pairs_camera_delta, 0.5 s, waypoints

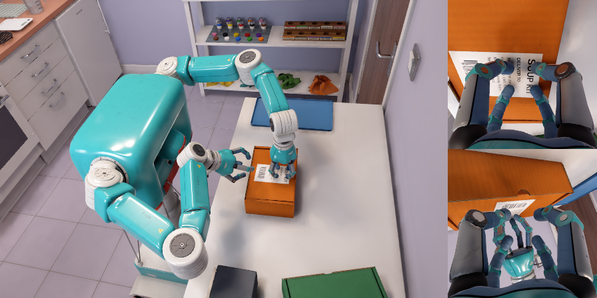R 69 55 1131, 75 15 65, 26 -96 -8, 44, tips 0 -29 123, 28 0 123, 0 28 123, -28 0 123. L 195 73 1150, 11 70 71, 83 -45 32, 36, tips 0 24 123, 24 0 123, 0 -25 124, -25 0 123. Base. Camera 973, -11 -70 -71

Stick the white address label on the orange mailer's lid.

R: position x=-24 y=+43 z=-88 rotation rx=-16.6 ry=-11.5 rz=+7.6 grip=+11 thumb thumb_x=+0 thumb_y=-6 thumb_z=+0 index index_x=+6 index_y=+0 index_z=+0 middle middle_x=+0 middle_y=+6 middle_z=+0 ring ring_x=-7 ring_y=+0 ring_z=+0 | L: position x=-47 y=-12 z=+2 rotation rx=+0.1 ry=-0.1 rz=+0.2 grip=-2 thumb thumb_x=+0 thumb_y=+0 thumb_z=+0 index index_x=+1 index_y=+0 index_z=+0 middle middle_x=+0 middle_y=+1 middle_z=-1 ring ring_x=+1 ring_y=+0 ring_z=+0 | base forward=+0 left=+0 turn_left=+0.0
